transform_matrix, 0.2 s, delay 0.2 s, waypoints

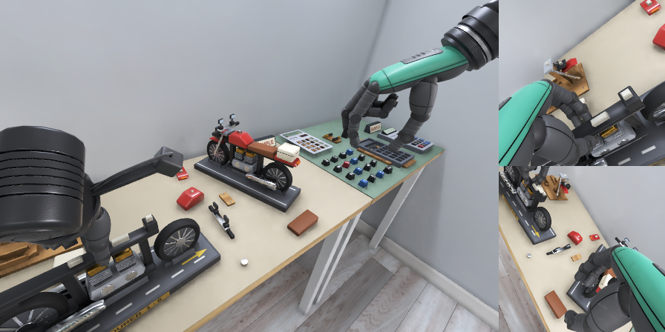R 466 -301 291, 0 1 -100, 57 82 0, 42, tips 15 18 124, 24 75 125, 6 75 125, -10 40 66, -21 39 59. L 465 123 130, 0 2 -100, -88 -48 -1, 16, tips 15 -30 124, 24 -61 125, 6 -62 124, -10 -43 56, -22 -42 51. Base. Camera 216 -24 427, 81 -24 -54, -24 -97 7
right matrix: -0.819 0.574 -0.001 0.466 0.574 0.819 0.006 -0.301 0.004 0.004 -1.000 0.291; gripper: 0.042; thumb: 0.015 0.018 0.124; index: 0.024 0.075 0.125; middle: 0.006 0.075 0.125; ring: -0.010 0.040 0.066; little: -0.021 0.039 0.059
left matrix: 0.483 -0.876 0.001 0.465 -0.875 -0.483 0.020 0.123 -0.017 -0.010 -1.000 0.130; gripper: 0.016; thumb: 0.015 -0.030 0.124; index: 0.024 -0.061 0.125; middle: 0.006 -0.062 0.124; ring: -0.010 -0.043 0.056; little: -0.022 -0.042 0.051
base: 0.000 0.000 0.000

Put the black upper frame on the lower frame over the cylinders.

right matrix: -0.817 0.576 -0.001 0.466 0.576 0.817 0.008 -0.301 0.005 0.006 -1.000 0.291; gripper: 0.043; thumb: 0.015 0.018 0.125; middle: 0.007 0.075 0.125
left matrix: 0.483 -0.876 -0.003 0.466 -0.875 -0.483 0.021 0.123 -0.020 -0.008 -1.000 0.128; gripper: 0.003; thumb: 0.015 -0.029 0.124; index: 0.024 -0.062 0.125; middle: 0.006 -0.063 0.124
